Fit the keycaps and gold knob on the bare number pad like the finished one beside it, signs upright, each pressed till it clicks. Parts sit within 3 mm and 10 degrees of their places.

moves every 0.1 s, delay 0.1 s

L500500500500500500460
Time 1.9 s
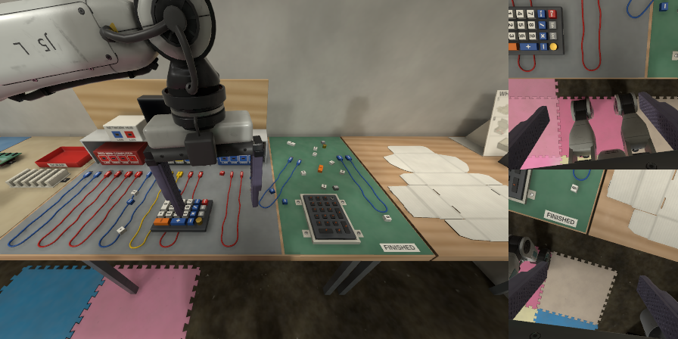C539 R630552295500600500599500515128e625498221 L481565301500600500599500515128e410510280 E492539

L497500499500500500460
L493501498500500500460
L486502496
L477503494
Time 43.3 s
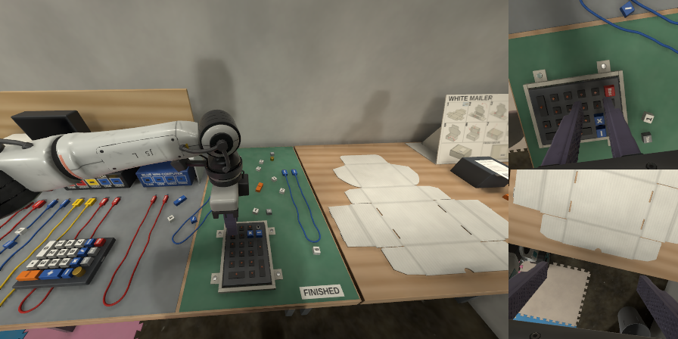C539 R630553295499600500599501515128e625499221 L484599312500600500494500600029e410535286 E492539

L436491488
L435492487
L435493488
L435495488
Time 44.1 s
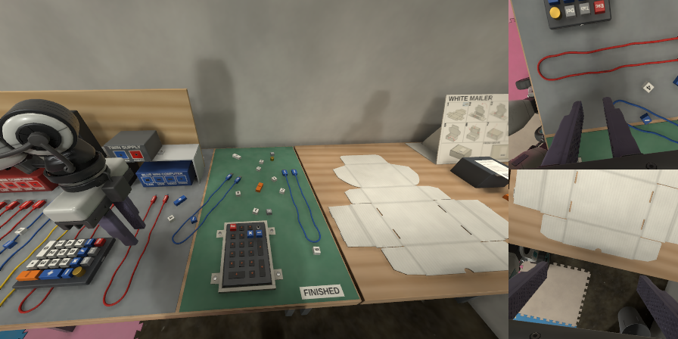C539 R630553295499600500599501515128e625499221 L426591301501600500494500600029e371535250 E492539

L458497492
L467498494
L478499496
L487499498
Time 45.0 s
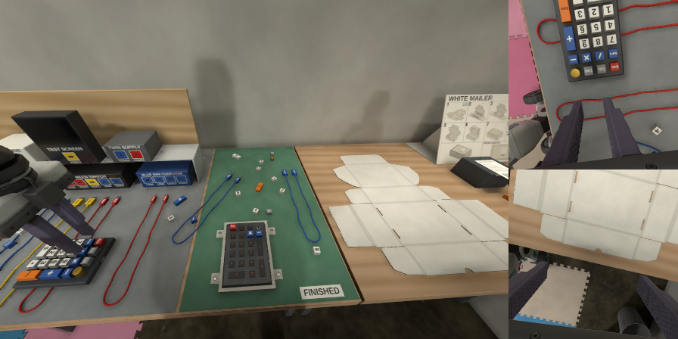C539 R630553295500600500599500515128e625499221 L403589296500600500494500600029e364536233 E492539

B502500515
B504500532
R499500501 L499501500 B507500547
B509500559
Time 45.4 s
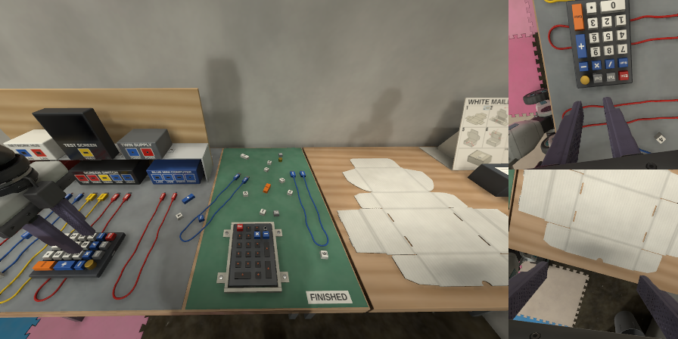C539 R630553295499600500599501515128e625499218 L403589296500600500494500600029e365536236 E492539

R499500502 L499501500 B509501566
L499500499 B509501568
B509501566
B508500559
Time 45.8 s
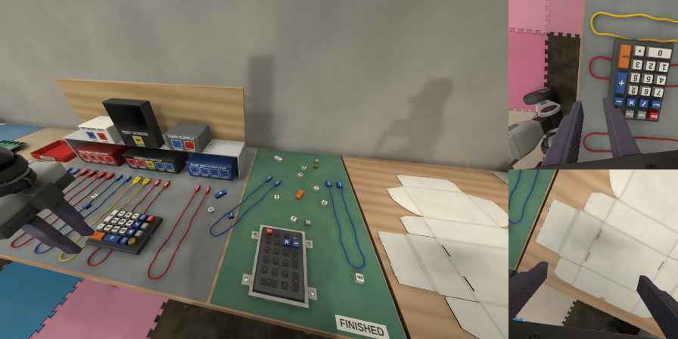C539 R630553295500600500599500515128e625499218 L403590296500600500494500600029e365536236 E492539

B507500548
L501500500 B505500534
R501500499 B502500518
L501500501
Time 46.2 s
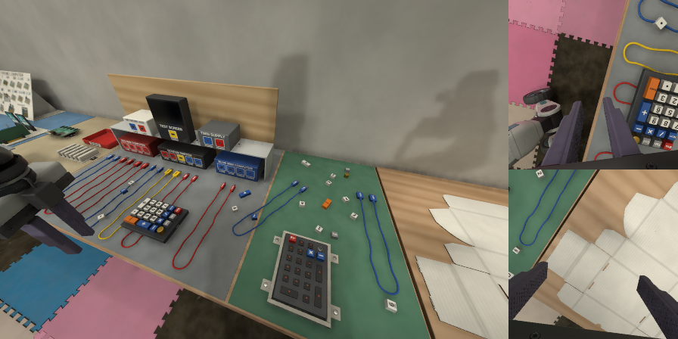C539 R630553295500600500599500515128e625499220 L403590296500600500494500600029e365536234 E492539

R501500498
hold
hold
R500500500
hold
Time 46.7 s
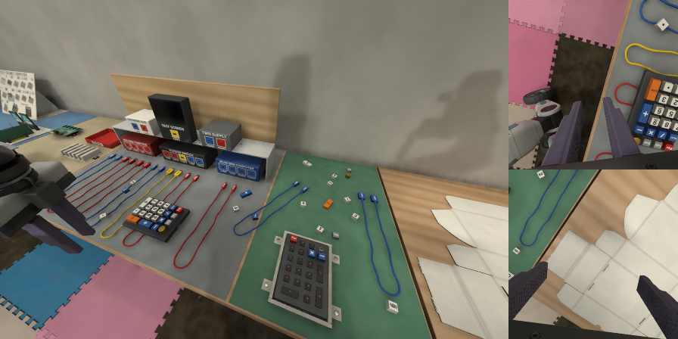C539 R630553295500600500599500515128e625499221 L403590296500600500494500600029e364536233 E492539

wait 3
R502502502501501501500
R505506505502502502500
R508511509503504504500e508514503
R510515512503506505500e512521506
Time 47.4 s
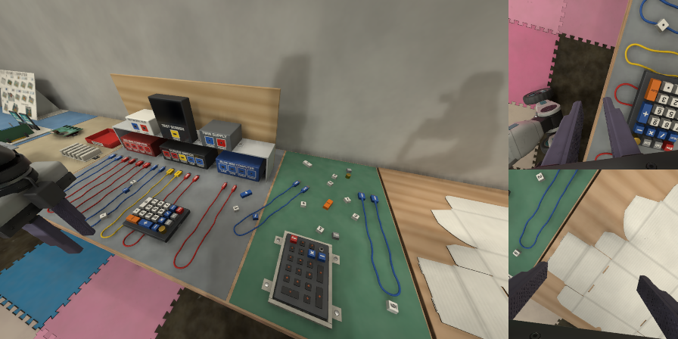C539 R631554296498600501599502513128e626500221 L403590296500600500494500600029e364536234 E492539

R512520516504507506500e513525508
R512525520505508507500e513528510
R512529524505508508500e513532514
R510534528504508508500e512534518
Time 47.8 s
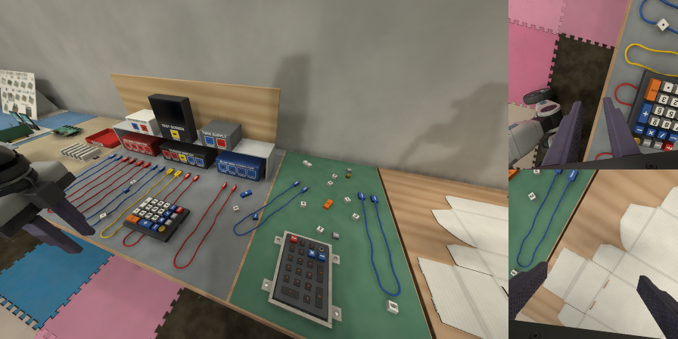C539 R636563303489599508599511503128e631511224 L403590296500600500494500600029e364536233 E492539

R507539533503509508500e511538525
R502541538502509508500e507538528
R497542542502508507500e504536533
R492542545501506505500e499533538
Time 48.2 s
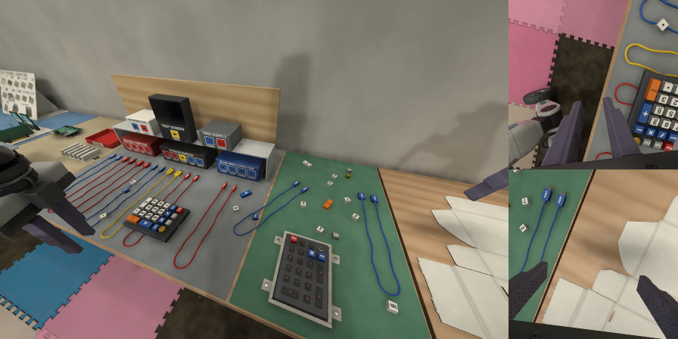C539 R639577315479597514597523493128e636527235 L403590296500600500494500600029e364536233 E492539

R485540550500505503500e494531544
R480538552499505501500e490527546
R476531554e485519547
R473523554501502497500e482510548
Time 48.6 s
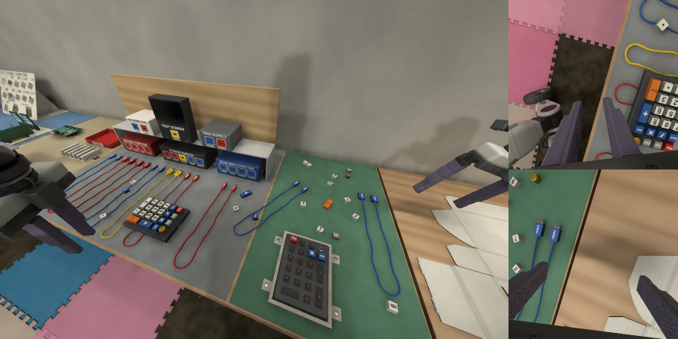C539 R633597338472595516594530483128e633541254 L403590296500600500494500600029e364536233 E492539

R471516554501502495500e477507548
R471509553501501493500e473501545
R471504550502501492500e472496541
R472497546503501491500e472493536
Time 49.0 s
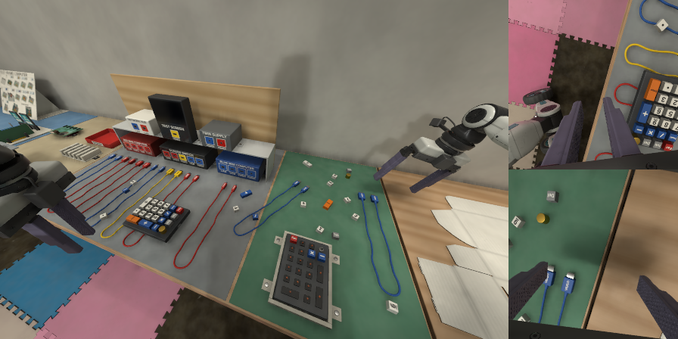C539 R620605361478596517595525481128e623544276 L403590296500600500494500600029e364536233 E492539

R473491542503500490500e470491533
R476487539504500490500e471488529
R480485535505501491500e475487524
R483483530505501492500e476487519
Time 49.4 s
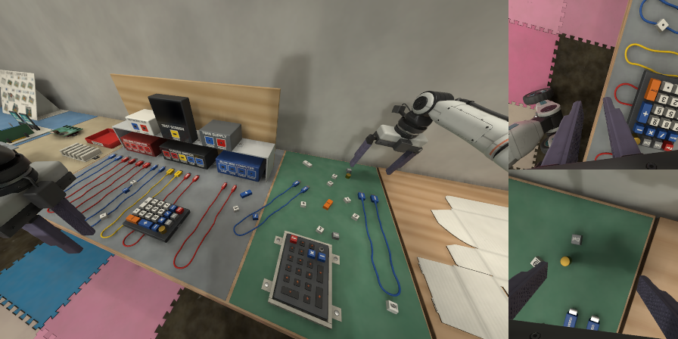C539 R608602380492598520597512481128e609540291 L403590296500600500494500600029e364536234 E492539

R486482524504500492500e479489514
R489484519504500494500e484490511
R493488514504501496500
R496493508502500497500
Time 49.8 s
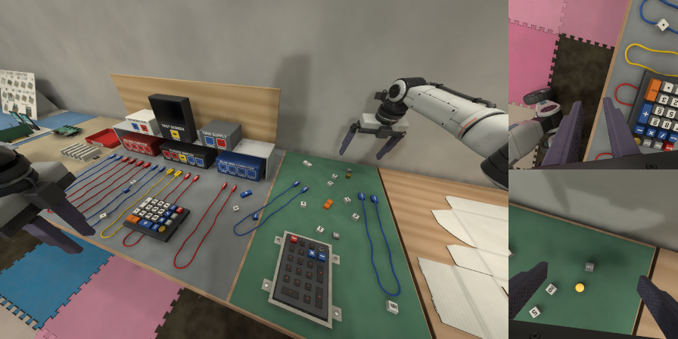C539 R603595390502597526598503481128e600535298 L403590296500600500494500600029e364536233 E492539

R498497503501500499500
R500499501
hold
hold
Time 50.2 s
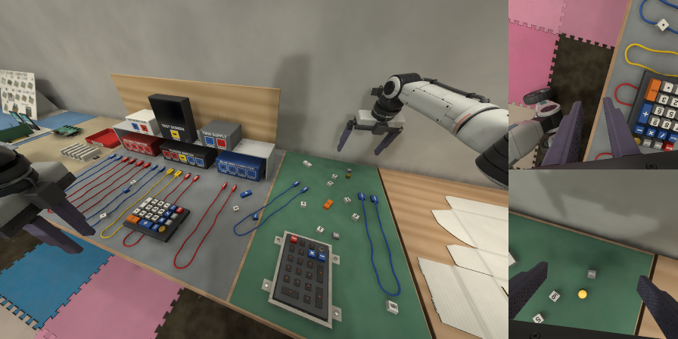C539 R601592393506596529598500480128e598534299 L403590296500600500494500600029e364536233 E492539

R500505500500500500460
R500511500500500500460
R500520500500500500460
R500528500
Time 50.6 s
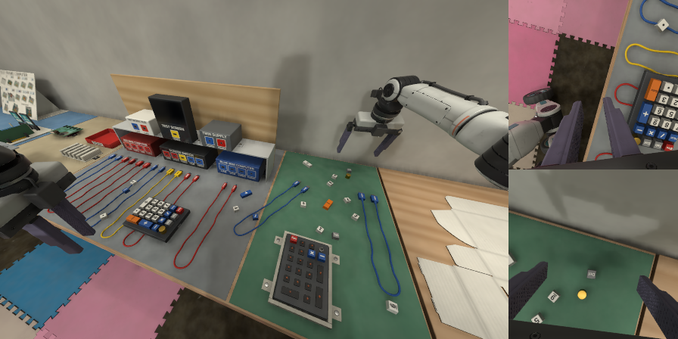C539 R601594393505596529598500480128e598535299 L403590296500600500494500600029e364536233 E492539

R500532500500500500460
R500531500500500500460
R499523500500500500460
R499514500500500500479
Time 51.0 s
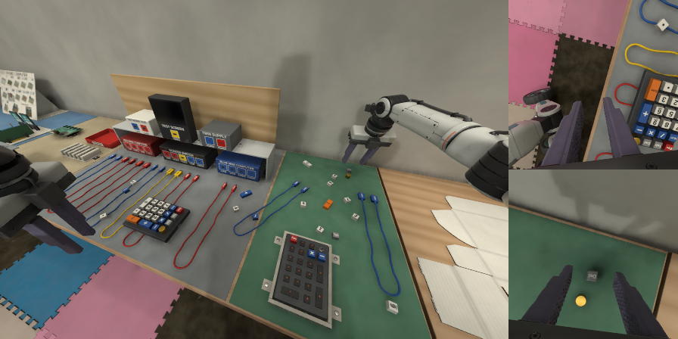C539 R601608393506596528598500480048e598541298 L403590296500600500494500600029e364536233 E492539

R500506500
hold
hold
hold
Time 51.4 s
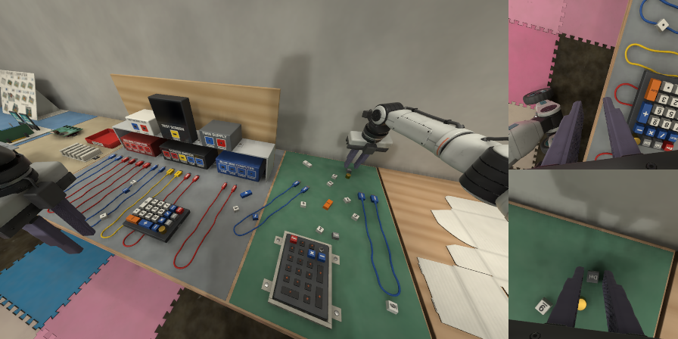C539 R601611393506596528598500480027e598543299 L403590296500600500494500600029e364536233 E492539

R500509500
R501517500500501500500
R501516500
R500508500
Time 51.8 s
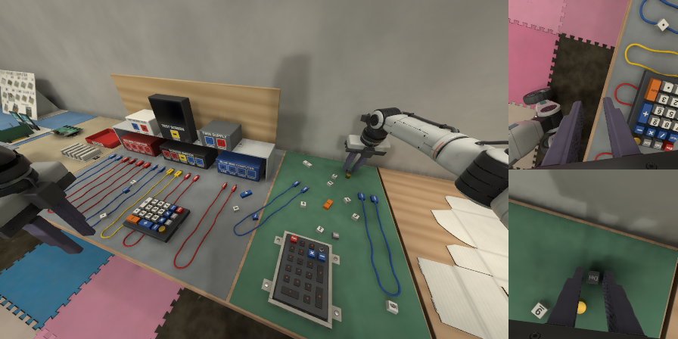C539 R601616393506596528598500479027e597544299 L403590296500600500494500600029e364536233 E492539

R500503500
hold
hold
R500500500500500500472
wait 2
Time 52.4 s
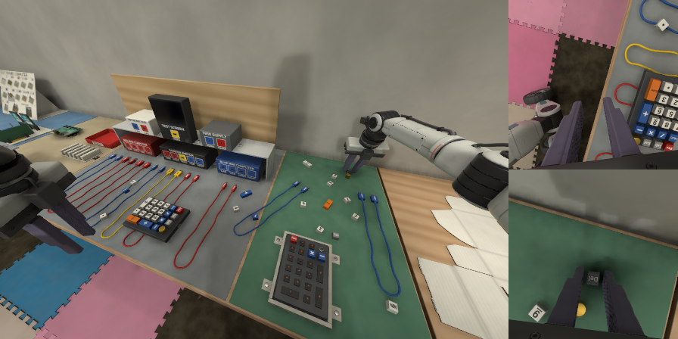C539 R601617393506596528598500479027e597546299 L403590296500600500494500600029e364536233 E492539

hold
hold
hold
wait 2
R500495500
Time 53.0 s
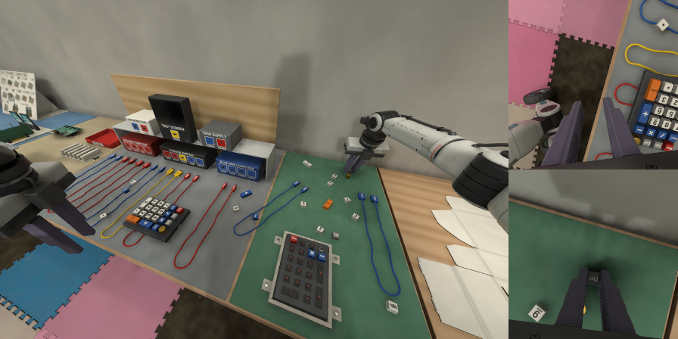C539 R601617393506596528598500479017e597546299 L403590296500600500494500600029e364536233 E492539

R499489499
R495481494500496500500e513487493
R490477486500490500500
R481478473500482500500
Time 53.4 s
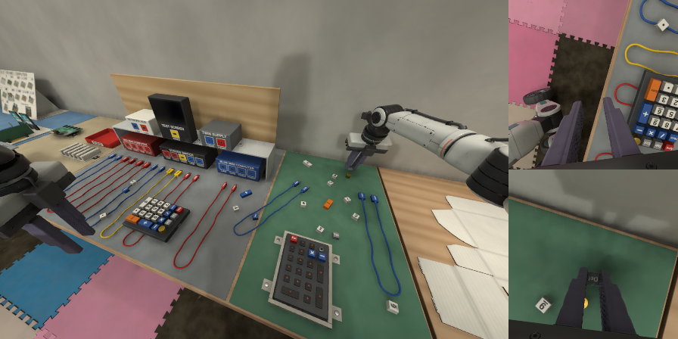C539 R600611391505596529599500483017e600542297 L403589296500600500494500600029e364536233 E492539

R472480462500473500500
R465484453499463501500
R462487448498454501500
R461491447499448500500
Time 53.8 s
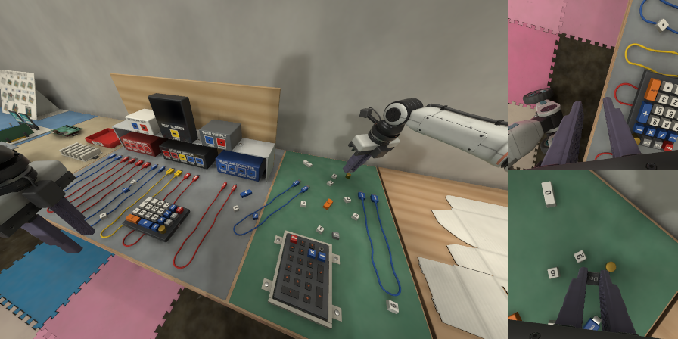C539 R589603377495595529598499520017e615539285 L403589296500600500494500600029e364536234 E492539

R460494446499445500500e516498480
R459496446498444500500e509497488
R460497446498444500500
R460499446499444500500
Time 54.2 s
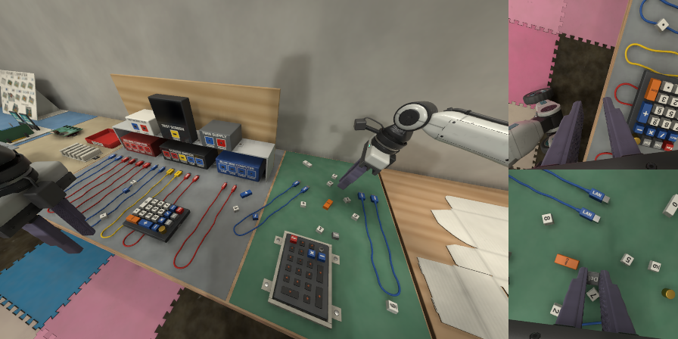C539 R570600351475596514545499589017e623538276 L403590296500600500494500600029e364536234 E492539

R460500446499444501500
R459501446499443501500
R460503447499444500500e488500517
R463506450499447500500e484499521
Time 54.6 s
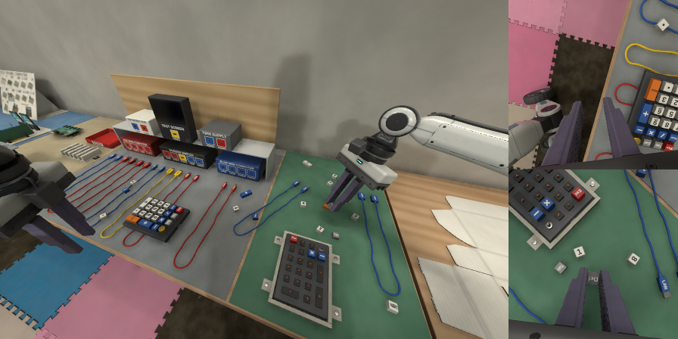C539 R553600327473596490463499593017e622540277 L403590296500600500494500600029e364536234 E492539

R466507455499451500500
R473508463499459500500
R479509472500468500500
R487510483500479501500
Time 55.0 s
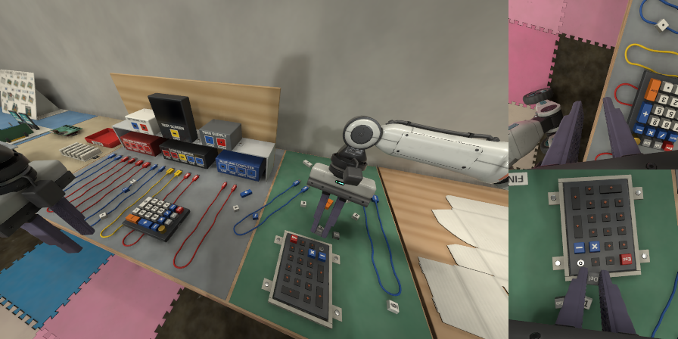C539 R540603309486596475412500548017e614540286 L403589296500600500494500600029e365536234 E492539

R494509491499487500500
R498505497499494500500
hold
hold
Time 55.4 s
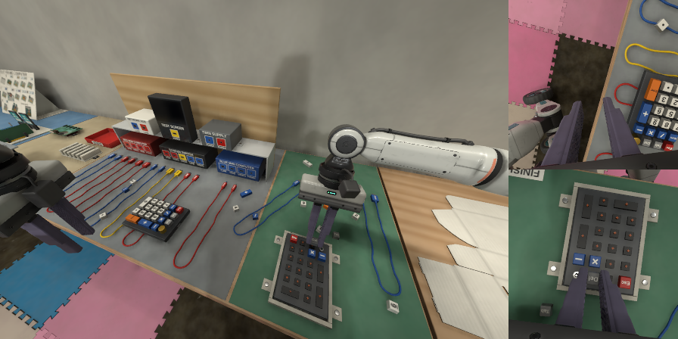C539 R537606305491596472405500532017e610542290 L403589296500600500494500600029e364536234 E492539

R500503500
R500507500
R501509500
R500508500
R500506500
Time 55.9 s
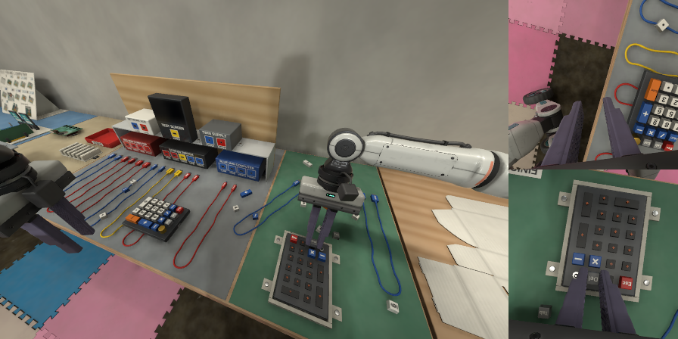C539 R537608305491596472406500533017e610543290 L403589296500600500494500600029e364536234 E492539

R500504501501500500510
R500502501501500500505
hold
hold
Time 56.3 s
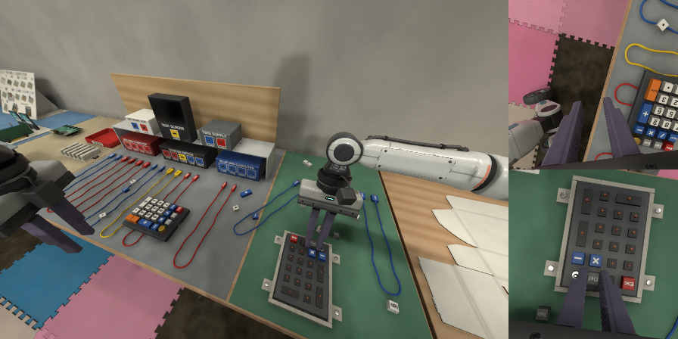C539 R537610305491596473406500533017e610543289 L403589296500600500494500600029e364536234 E492539

hold
hold
hold
hold
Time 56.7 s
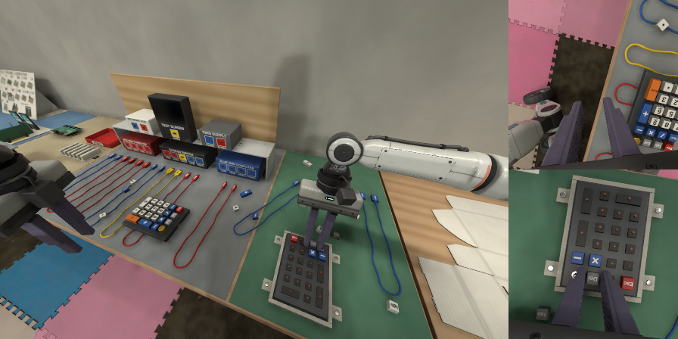C539 R537610306491596473406500533022e610543289 L403589296500600500494500600029e364536234 E492539

R500491500
R500484500
R500489500505500499500
R500498500510500497500
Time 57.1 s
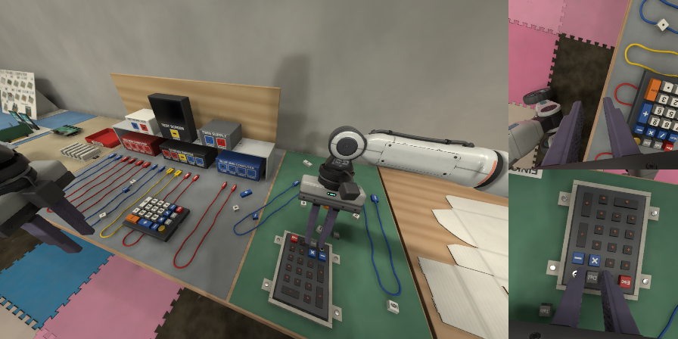C539 R537606306491596474406500533022e611542289 L403589296500600500494500600029e364536234 E492539

R500502501512500496500
R500503501512500496500e500493500
R500503501512500496500
R501503501511500496500
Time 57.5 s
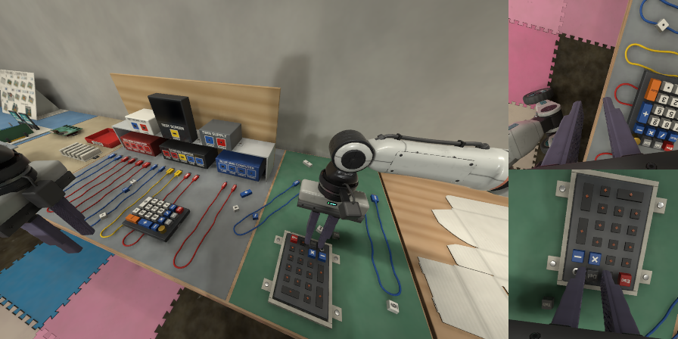C539 R537607306497600492405500533022e611540289 L403589296500600500494500600029e364536234 E492539

R500502501507500497500
hold
R500500500500500500500
R500500500500500500486
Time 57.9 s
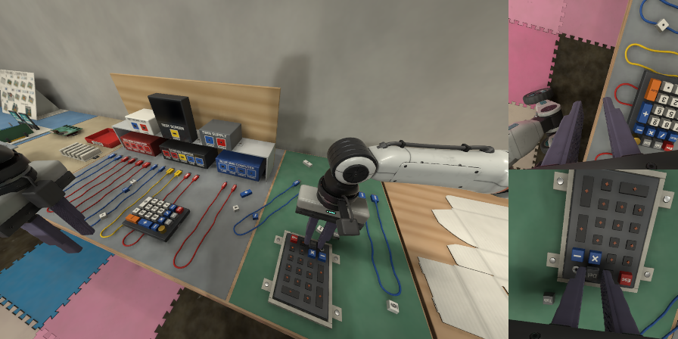C539 R537608306500600500405500533022e611539289 L403589296500600500494500600029e364536234 E492539

hold
hold
hold
hold
hold
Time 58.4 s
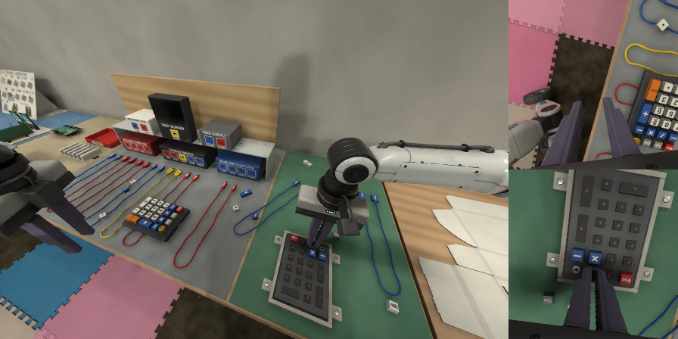C539 R537608306500600500405500533006e611539289 L403589296500600500494500600029e364536234 E492539

hold
R501504500
R501507500
R500507500
R500508500
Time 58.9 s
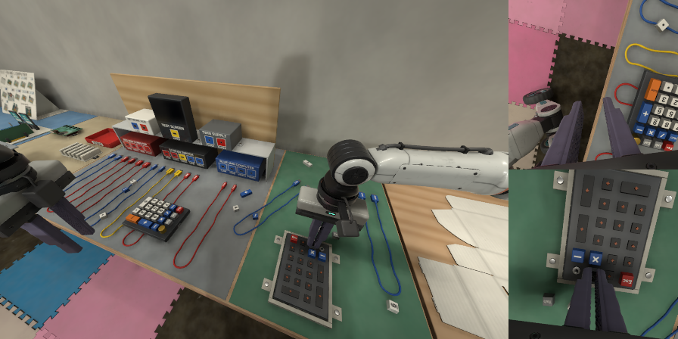C539 R538609306500600501405500533006e611540289 L403589296500600500494500600029e364536234 E492539

R500511500
R500513500
R500513500
hold
hold
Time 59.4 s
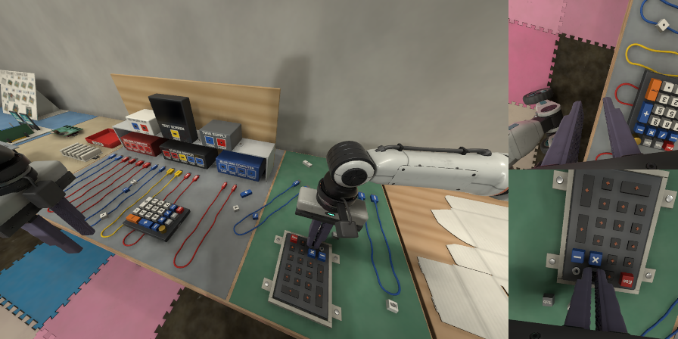C539 R538609307500600501405500533006e611540290 L403589297500600500494500600029e365536234 E492539

R500503500
R501495500499501500522
R502491501500505500500
R503491502500511501500
R508494504500521501500
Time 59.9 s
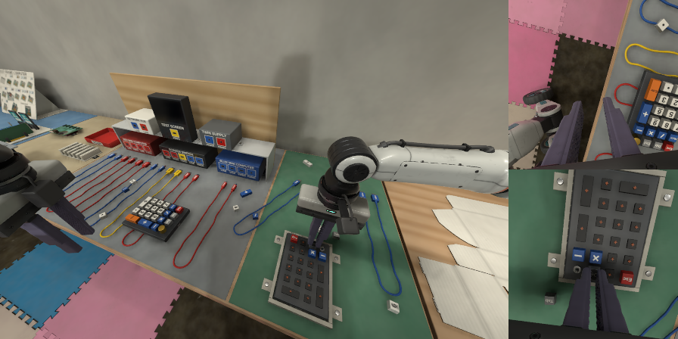C539 R538607306501600500407500536019e611539289 L403589296500600500494500600029e364536234 E492539

R515496508500531500500
R523497511500542500500
R528500513500550500500e517496482
R529504514500553500500
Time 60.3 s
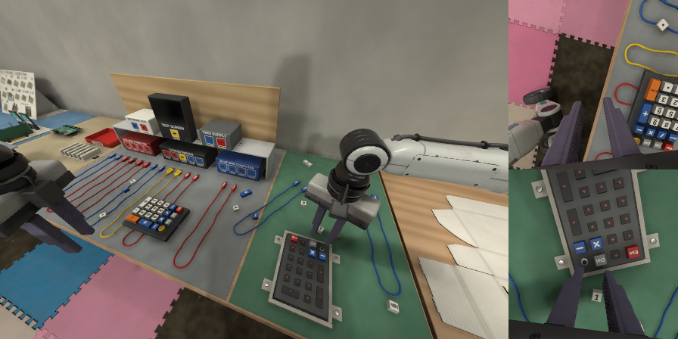C539 R544605309500600500432500573028e616539285 L403589296500600500494500600029e365536234 E492539

R527507514500552500500
R522511511500546500500
R515512508500537500500
R508510504500525500500
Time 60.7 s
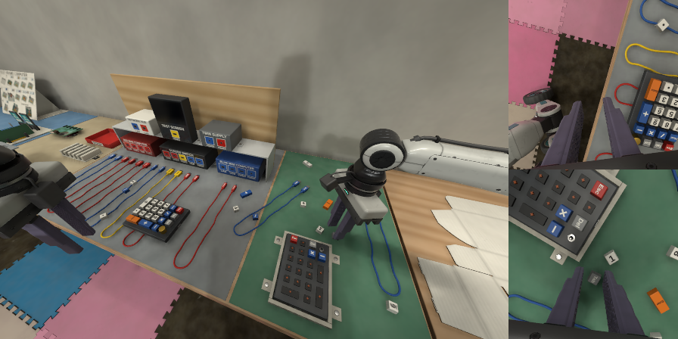C539 R556609315500600500501500600028e621540278 L403590296500600500494500600029e364536233 E492539

R503507502500515500500
R501504500500507499500
hold
hold
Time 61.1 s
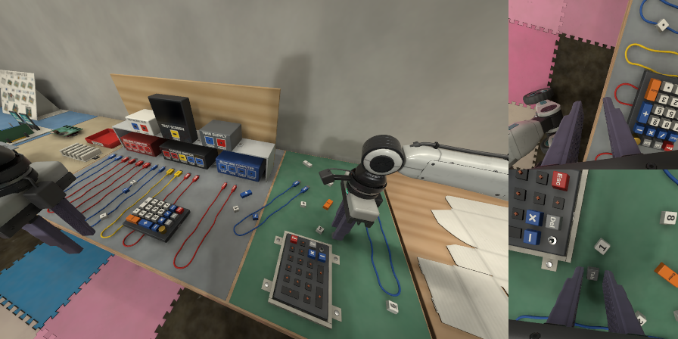C539 R558612316500600500528500596028e622541277 L403590296500600500494500600029e364536233 E492539

hold
R500509500
R500517500
R500515500
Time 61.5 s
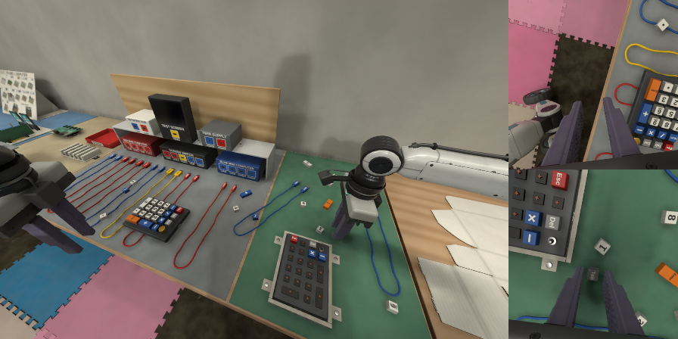C539 R558613316500600500527500596028e622542277 L403590296500600500494500600029e364536234 E492539

R500508500
hold
R500501500
R500500500500501501472
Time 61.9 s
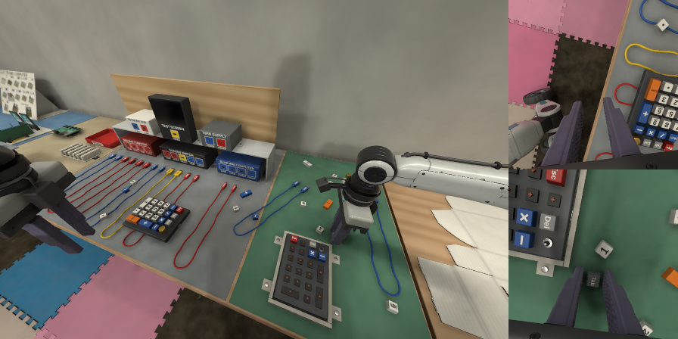C539 R558618316500600500527500596028e622543277 L403590296500600500494500600029e364536234 E492539

hold
R500500500500500500500
hold
hold
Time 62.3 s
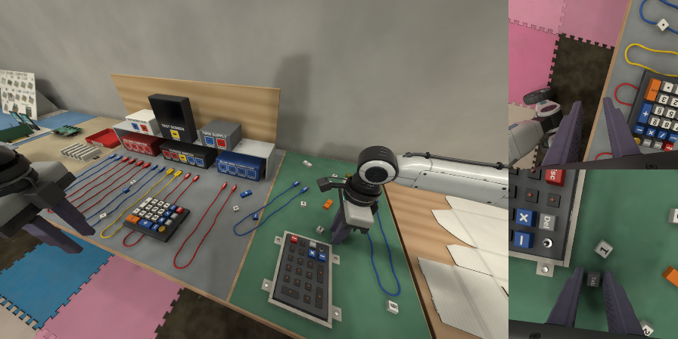C539 R558618316500600500528500596028e622543277 L403590296500600500494500600029e364536234 E492539

hold
hold
hold
hold
hold
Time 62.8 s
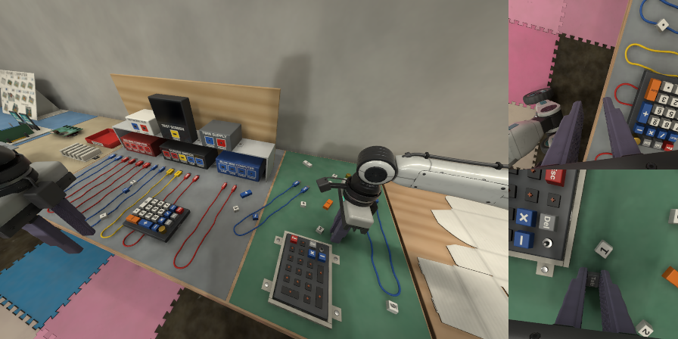C539 R558618316500600500528500596018e622543277 L403590296500600500494500600029e364536233 E492539

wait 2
R500494500
R499487500
R492478498
R482472494500501500500e491490512
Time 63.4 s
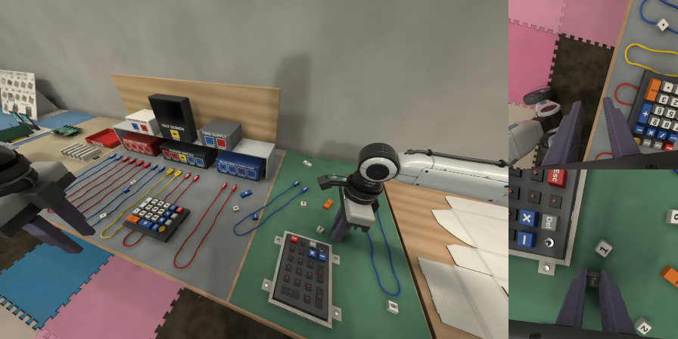C539 R558616316500600500528500596017e622542277 L403590296500600500494500600029e364536233 E492539

R465474490500502500500e482490523
R452482487500502500500e473493532
R452493486500502500500
R460502488499503500500
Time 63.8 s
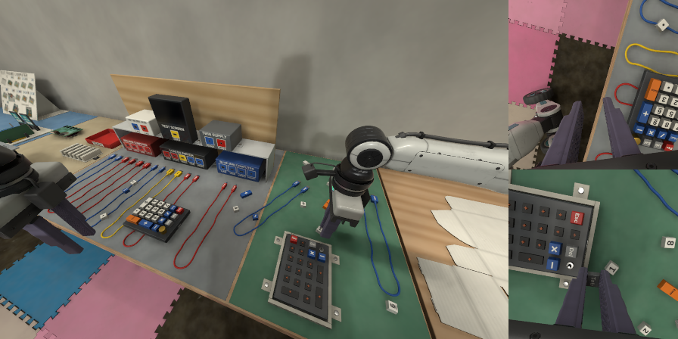C539 R544605312500600501530499595017e614539286 L403590296500600500494500600029e364536234 E492539

R473507492
R486508496500501501500
R495506499
hold
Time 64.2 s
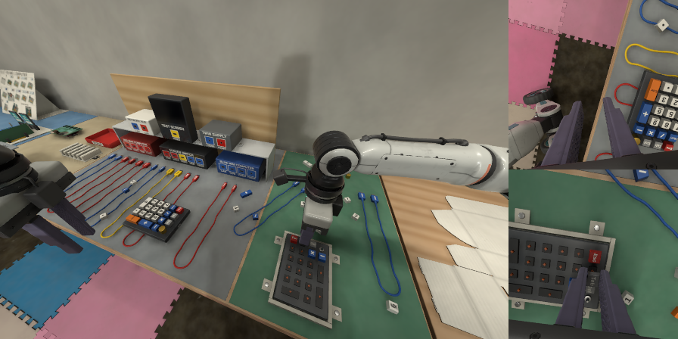C539 R531606308500600500533500595017e605540294 L403590296500600500494500600029e365536233 E492539

hold
hold
R500503500
R500507500500501500500
R500509500
